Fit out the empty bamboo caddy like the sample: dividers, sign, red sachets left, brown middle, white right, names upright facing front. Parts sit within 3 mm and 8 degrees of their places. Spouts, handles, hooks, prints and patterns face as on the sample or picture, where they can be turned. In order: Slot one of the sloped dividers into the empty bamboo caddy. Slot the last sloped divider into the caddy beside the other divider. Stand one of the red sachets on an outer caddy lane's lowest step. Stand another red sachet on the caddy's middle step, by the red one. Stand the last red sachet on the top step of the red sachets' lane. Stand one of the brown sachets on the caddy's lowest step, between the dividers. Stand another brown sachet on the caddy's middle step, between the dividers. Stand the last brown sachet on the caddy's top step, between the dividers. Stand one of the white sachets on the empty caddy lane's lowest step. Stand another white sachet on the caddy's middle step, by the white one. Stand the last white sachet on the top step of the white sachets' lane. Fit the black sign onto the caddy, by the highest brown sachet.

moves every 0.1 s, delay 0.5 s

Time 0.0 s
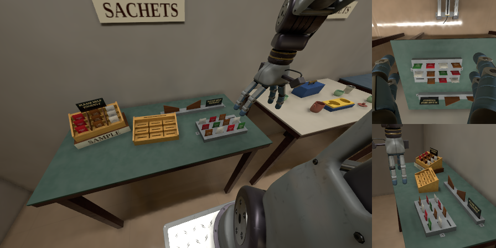C543 R566564342500600499404500473126t518426647i518574647m482574647r482426647e541467258

hold
R496502507500501500500t500504500i500496500m500496500r500504500
R490506517500502500500t500507500i500493500m500493500r500507500
R482511529500506499500t500510500i500491500m500491500r500509500
R477514536501512497500t500510500i500490500m500490500r500510500
R476515538502517496500t500508500i500490500m500490500r500510500
R479513535503520496500t500506500i500490500m500490500r500510500
R481512532503520496500t500505500i500489500m500489500r500511500
R481511530503520496500t500506500i500489500m500489500r500511500
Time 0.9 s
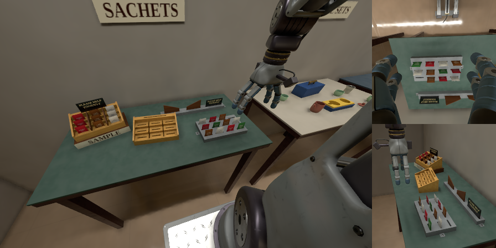C543 R562566348501600499403500477116t518434647i518566647m482566647r482434647e542467263

R481512530503520496500t500507500i500489500m500489500r500511500
R481511529504520496500t500508500i500489500m500489500r500511500
R482511530504520496500t500508500i500489500m500489500r500511500
R482511530505520496500t500508500i500489500m500489500r500511500
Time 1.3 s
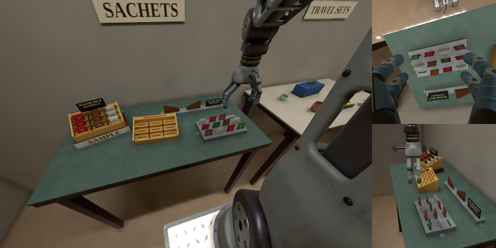C543 R554571362507600501400507502094t518444647i518553647m482553647r482447647e543469277

R482512530505520497500t500508500i500489500m500489500r500511500
R481511529505519497500t500508500i500489500m500489500r500511500
R482511530505519497500t500509500i500488500m500488500r500512500
R481512530505519497500t500510499i500494499m500494499r500506499
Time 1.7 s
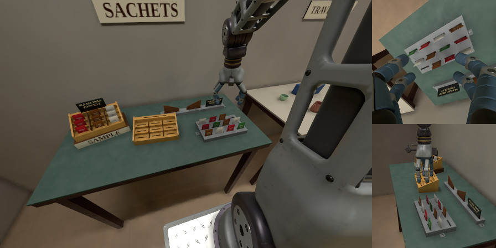C543 R547576374514599502405512530071t518453647i518540647m482540647r482460647e540471288

R482512530506519497500t500511499i500494499m500494499r500506499
R481512529506519497500t500511500i500496500m500496500r500504500
R482511529507519496500t500502500i500498500m500498500r500502500
R482511530507520496500t500507498i500486496m500486496r500514496
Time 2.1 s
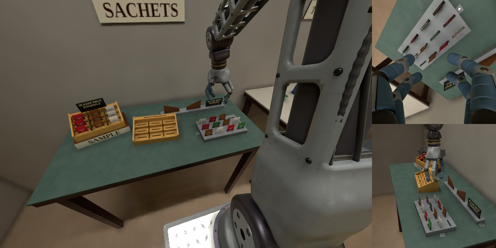C543 R540580386519598504417514555047t518464647i518526647m482526647r482474647e537476300

R482511530507519497500t500502500i500499500m500499500r500501500
R481512530507519497500t500503501
R480512531508519497500t500502500i500499500m500499500r500501500
R478514535508519497500t500502501i500503501m500503501r500497501
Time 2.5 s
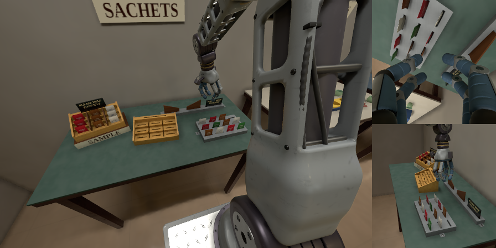C543 R533585398526596506435513575029t518476647i518521647m482521647r482479647e532482312

R478514536507515498500t500501500
R479514535505510499500
R484510526503505499500
R490506516502502500500
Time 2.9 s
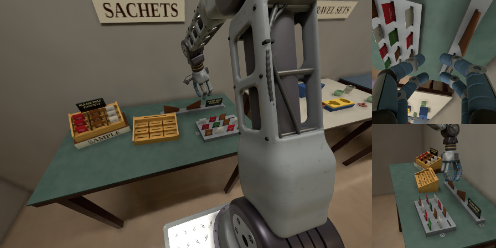C543 R525590411532594507458507591023t518479646i518518646m482518646r482482646e526490323

R496502507
hold
R500501501500500500500
hold
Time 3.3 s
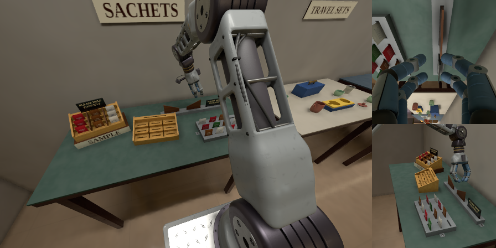C543 R517595425536593508474502597024t518480646i518520647m482520647r482480647e519502334

R500500500
hold
hold
R500501500
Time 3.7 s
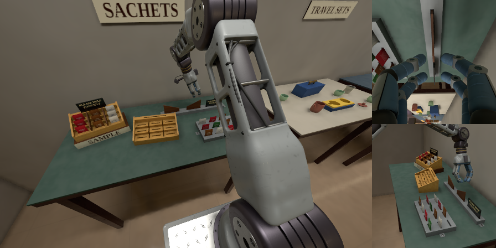C543 R516595426536593509474501597024t518480646i518520647m482520647r482480647e519504335

R501510500
R501521500
R501533500
R501538499
R501534499
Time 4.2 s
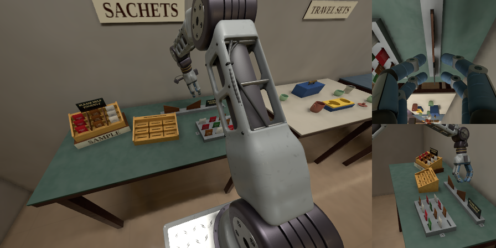C543 R516596426536593509474501597024t518480646i518520647m482520647r482480647e519504335

R501524500
R500514500
R500509500
hold
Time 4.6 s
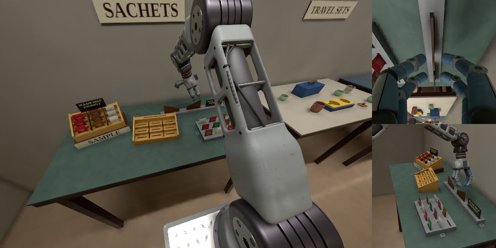C543 R517609426536593509474501597024t518480646i518520647m482520647r482480647e518507338

hold
hold
R500501500t500501500i500498500m500498500r500502500
Rt500505500i500494500m500494500r500506500
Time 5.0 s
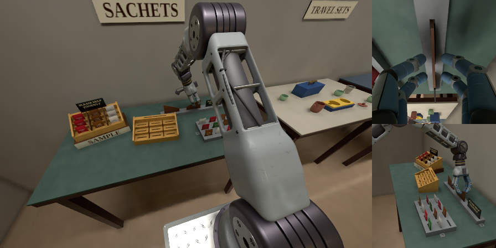C543 R517614426536593509474501597024t518480646i518520647m482520647r482480647e518510340

hold
Rt500505500i500494500m500494500r500506500
Rt500505500i500494500m500494500r500506500
Rt500505500i500494500m500494500r500506500
Rt500505500i500494500m500494500r500506500
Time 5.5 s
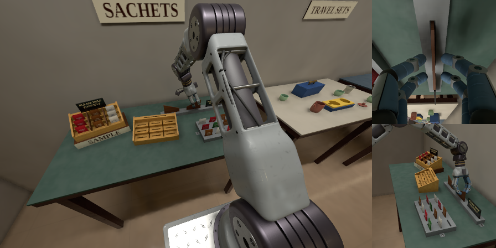C543 R517615426536593509474501597020t518482646i518518647m482518647r482482647e518510341

Rt500505500i500494499m500494499r500506499
Rt500502500i500497499m500499499r500501499
Rt500507496i500488494m500488494r500512494
Rt500514492i500478488m500477488r500522488
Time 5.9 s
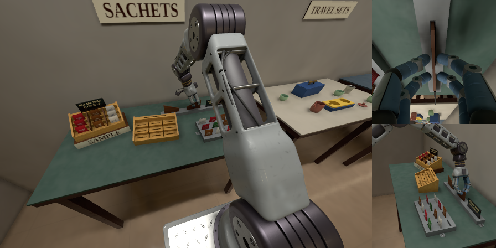C543 R517615426536593509474501597005t518489646i518510647m482510647r482490647e518510341

R500497500t500519489i500471483m500471483r500529483
R500487500
R500475500
R498461498500499500500i500473484
